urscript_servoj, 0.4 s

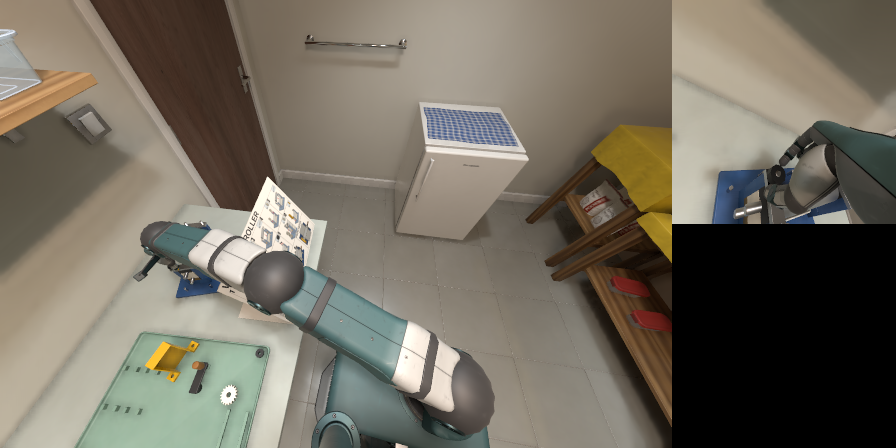R joints -77 64 47 32 7, 216 766 160, -7 2 -100, 31 95 0, 19, tips 15 24 124, 15 70 125, 7 45 66. Torso joints 660. Base. Camera 12 189 803, 59 13 -80, 21 -98 0
servoj([-1.3459, 1.1163, 0.8209, 0.5576, 0.1161])
rq_move(205)
set_thumb([0.015, 0.024, 0.124])
set_index([0.015, 0.070, 0.125])
set_middle([0.007, 0.045, 0.066])
set_torso([0.660])
set_base([0.000, 0.000, 0.0000])

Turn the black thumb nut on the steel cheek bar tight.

servoj([-1.3732, 1.0832, 0.9000, 0.4527, -0.4452])
set_thumb([0.015, 0.023, 0.125])
set_index([0.015, 0.070, 0.126])
set_middle([0.006, 0.043, 0.074])
set_base([0.000, 0.000, -0.0005])
